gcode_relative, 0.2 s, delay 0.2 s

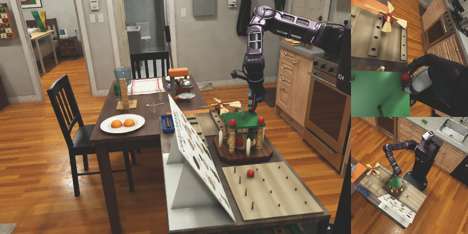R 413 -141 165, 15 21 -97, -54 -80 -26, 34, tips 12 16 104, 20 62 105, 5 62 105, -8 34 55, -18 33 50. Base. Camera 792 913 617, -5 -91 -40, -100 8 -5

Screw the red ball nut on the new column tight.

G91 G1 X0.0 Y0.0 Z0.0 A0.0 B0.0 C0.0 S23.6
M100 (thumb) 0.0 2.5 0.0
M100 (index) 0.0 -3.4 0.0
M100 (middle) 0.0 -2.5 0.0
